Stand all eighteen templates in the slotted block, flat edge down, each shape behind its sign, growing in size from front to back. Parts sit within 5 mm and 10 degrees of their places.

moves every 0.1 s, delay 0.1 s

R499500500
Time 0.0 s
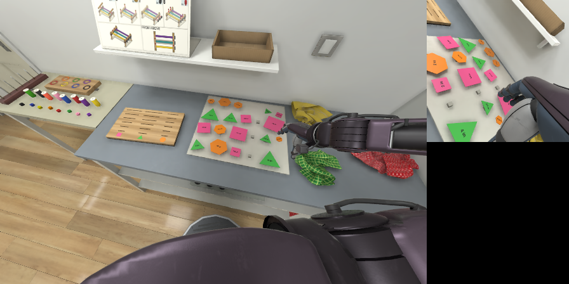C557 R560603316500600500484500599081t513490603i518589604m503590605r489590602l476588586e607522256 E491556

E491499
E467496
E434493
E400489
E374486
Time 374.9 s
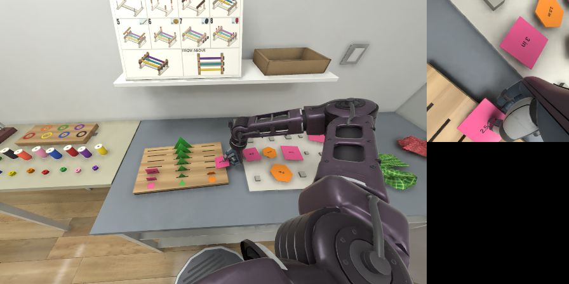C547 R511631342434575493574566507000t513535603i519547604m505548604r492536547l482535543e576554315 E472547

hold
hold
hold
R498497499
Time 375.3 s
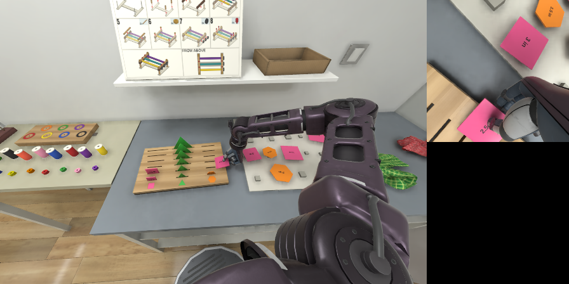C547 R511631342434575493574567507000t513535603i519547604m505548604r492536547l482535543e576554315 E472547

R497494499
R496491499
R496489499
R496486499
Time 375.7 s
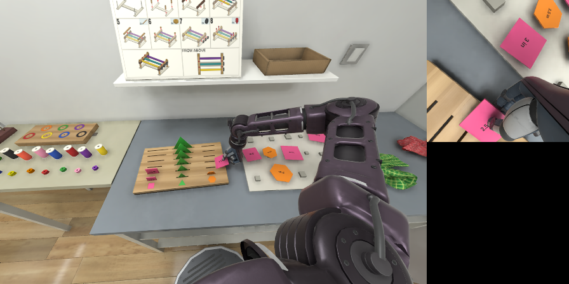C547 R510628342434575493574566507000t513535603i519547604m505547604r492536547l482535543e576553315 E472547

R496484499
R497488499
hold
hold
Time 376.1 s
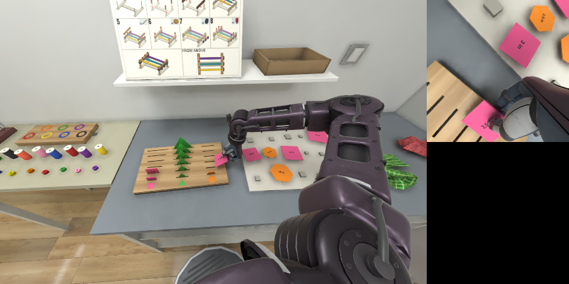C547 R509623342434575493574566507000t513535603i519546604m505547604r492536547l482535543e576552315 E472547

hold
R495498499500497500500t500506498i500497499m499497499
R490495500500494499500t499504499m499498500
R482492500501490497500t499503500i500498500m500499500e483492511
R476490501501487496500t500502499i500499500e477490514
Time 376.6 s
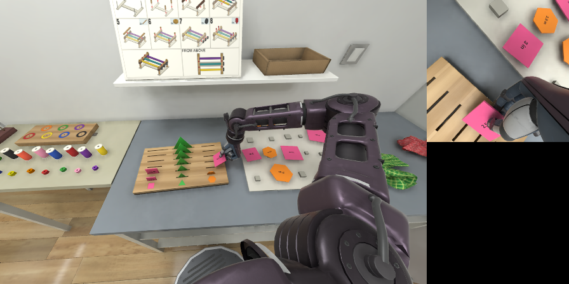C547 R506622342435575489575566511000t512534603i520546604m505547604r492536547l482535543e574551316 E472547

R470487501501484496500t500503499r500500501e471490516
R468486501501482495500l500500501e467491516
R466485501501481495500m500499500r500500502e465489515
R466486501501480495500t500502500l501499502e462484513
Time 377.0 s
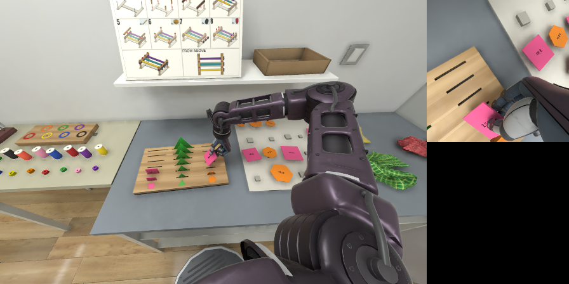C547 R495618342444580477574561529000t512534604i520546605m505547604r492536548l482535543e564548322 E472547

R466485501502480496500e462480510
R466486500502481496500r500499501e461482508
R467487500503481496500e462482505
R467489500503481496500l500500501e460486504
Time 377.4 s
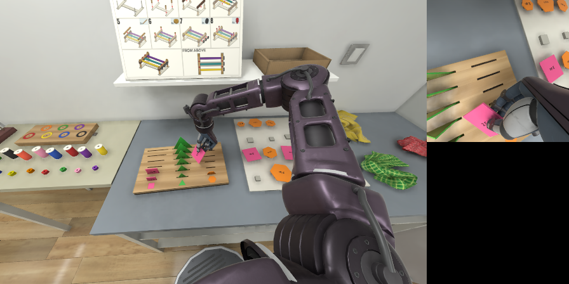C547 R482612342457583465567555549001t512533604i520546605m505547605r492535549l482534545e548541327 E472547

R466492500503481496500i500499500r500500501e462489502
R466496500503481496500e462494501
R466499500504481496500e460494499
R467501499504481497500e461494497
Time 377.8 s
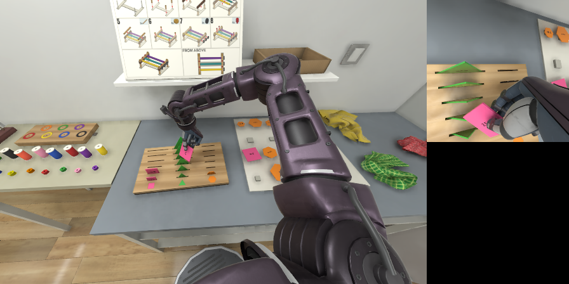C547 R470610343472587459554550568001t512533604i520546605m505547605r492535550l482534546e532536327 E472547

R467504499505481497500t501503499e463501497
R467506499505481497500e465505496
R466508499505481498500
R466508499504481498500
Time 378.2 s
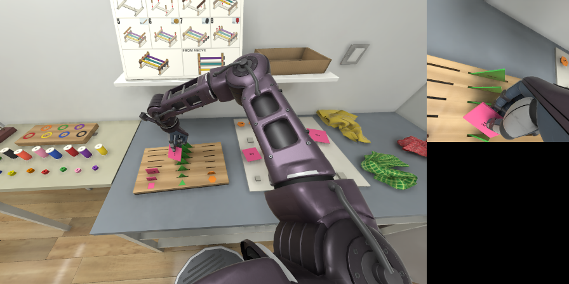C547 R457612343487590459536543583001t513534604i520546605m505547605r492535551l482534546e517536326 E472547

R467509499505481498500
R467509499505481499500
R467509499505481499500
R468509498505481499500
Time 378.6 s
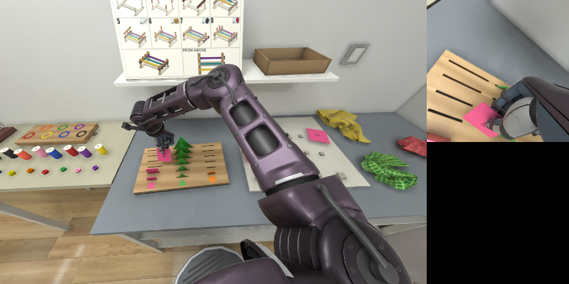C547 R444616343500593463514537592001t513534604i520546605m505547605r492535551l482534546e505540324 E472547

R471510498505483499500
R474510498505485500500
R481509499503489500500
R488507499502493501500
